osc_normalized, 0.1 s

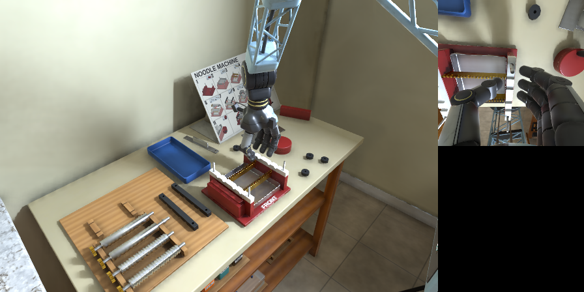R 654 -114 101, -2 -5 -100, -17 -98 5, 30, tips 0 -29 175, 30 25 178, 0 25 178, -30 25 178. Base. Camera 274 586 697, 50 -64 -59, -80 -60 -3

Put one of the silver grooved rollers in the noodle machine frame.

[0.003, 0.008, 0.080, 0.000, -0.001, 0.014, 0.56, 0.000, 0.009, 0.006, 0.000, 0.000, 0.000, 0.000, 0.000, 0.000, 0.000, 0.000, 0.000, 0.000, 0.000, 0.000]
